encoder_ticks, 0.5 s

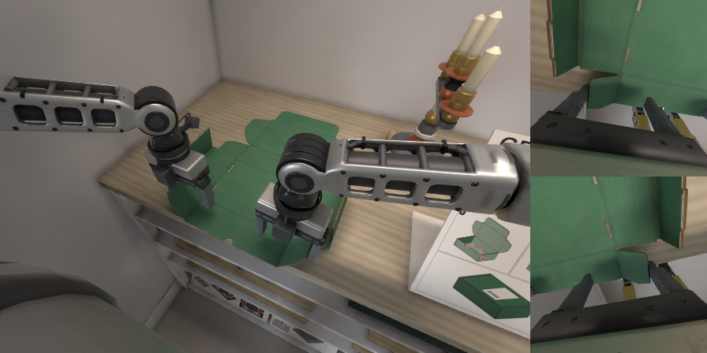R joints 82 1 -101 97 80 -78 101, 329 84 51, 0 4 -100, -7 -100 -4, 94. L joints 87 76 -107 120 81 -72 41, 346 315 52, 0 -4 -100, -7 -100 4, 95. Torso joints 464. Base. Head 24 48. Camera 112 32 475, 61 27 -74, 41 -91 0
2981,2061,901,3148,2962,1165,3199,94,3036,2916,834,3415,2969,1234,2514,95,464,0,0,2048,2321,2593

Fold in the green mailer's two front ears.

3015,2040,904,3135,3003,1138,3200,62,3056,2910,848,3433,2968,1187,2536,62,463,0,0,2048,2319,2593
